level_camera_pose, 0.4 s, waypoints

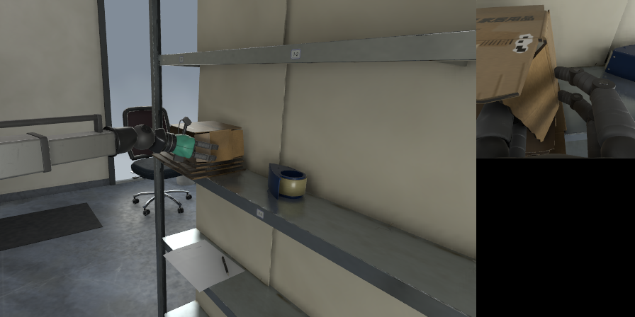R -73 245 1024, 82 26 51, 53 -1 -85, 0, tips 18 -10 144, 18 5 143, -18 8 144, -18 -6 143. Camera 1242, 1 25 97, 100 -4 0
R482561506582526551553499415000t500500500i500500500m500500500r500500500

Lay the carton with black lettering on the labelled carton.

R482562507581528551554498416000t500506498i500493497m500490496r500510495
